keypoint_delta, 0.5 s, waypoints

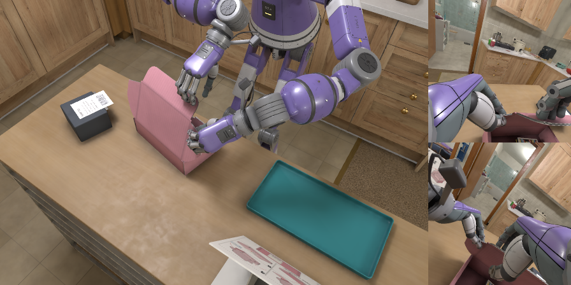R -40 632 649, -16 97 -18, -65 -24 -72, 37, tips 15 21 124, 21 73 125, 4 72 125, -13 73 121. L -58 690 572, -60 62 51, 64 -2 77, 0, tips 12 -35 124, 19 -46 123, 3 -51 125, -13 -55 122. Base. Camera 864, 0 79 62, 100 0 0

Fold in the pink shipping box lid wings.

R500503500491497492511505513t500500500i500495499m500498499r500500500 L495498490508494514511502513t510462480i501505498m501511494r501509495 B500500500
